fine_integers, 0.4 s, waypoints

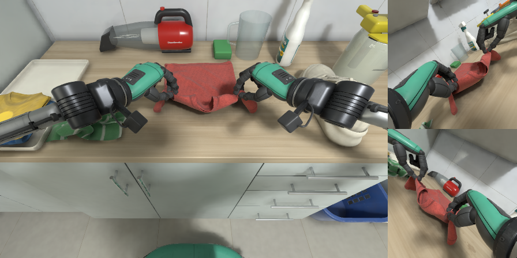R 497 -123 967, 42 36 -84, 71 44 55, 0, tips 16 42 123, 24 54 125, 6 54 124, -10 43 56, -22 42 51. L 493 62 969, 41 -36 -84, -72 44 -54, 0, tips 17 -45 122, 24 -57 125, 6 -54 124, -10 -43 56, -22 -42 51. Base. Head 0 46. Camera 131 0 1293, 60 0 -80, 0 -100 0
49656,-12282,96738,13398,24879,7884,0,1555,4212,12281,2441,5438,12501,634,5392,12418,-1011,4333,5575,-2189,4186,5050,49264,6215,96924,-13527,24887,-7950,0,1697,-4495,12175,2402,-5684,12509,581,-5430,12412,-1004,-4324,5563,-2188,-4186,5103,0,0,0,11,8013

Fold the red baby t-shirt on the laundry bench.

47277,-10826,94961,13673,24873,7593,0,1752,5657,11699,2211,4587,12169,563,4607,12021,-1024,4360,5562,-2150,4187,5045,46975,4718,95248,-13835,24794,-7735,56,1691,-5670,11679,2187,-4701,12118,548,-4701,12033,-995,-4284,5573,-2128,-4109,5129,4,2,3,16,8012
